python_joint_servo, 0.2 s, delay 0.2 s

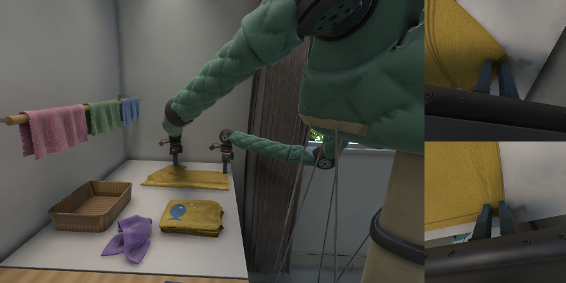R joints 15 11 -30 92 17 -98 -19, 692 -87 14, 1 1 -100, 75 -66 0, 14. L joints 57 10 -72 41 60 -72 80, 957 88 15, 0 0 -100, 75 -66 0, 13. Torso joints 936. Base. Camera -176 723 494, 75 -61 -25, -63 -78 3
right.servo_j([0.268, 0.192, -0.516, 1.604, 0.298, -1.717, -0.332])
right.gripper.move(0.014)
left.servo_j([0.991, 0.171, -1.263, 0.712, 1.043, -1.258, 1.388])
left.gripper.move(0.013)
torso.move(0.936)
base.move(0.000, 0.000, 0.000)

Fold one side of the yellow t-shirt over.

right.servo_j([0.263, 0.189, -0.520, 1.606, 0.294, -1.715, -0.328])
right.gripper.move(0.007)
left.servo_j([0.985, 0.183, -1.263, 0.733, 1.041, -1.261, 1.395])
left.gripper.move(0.007)
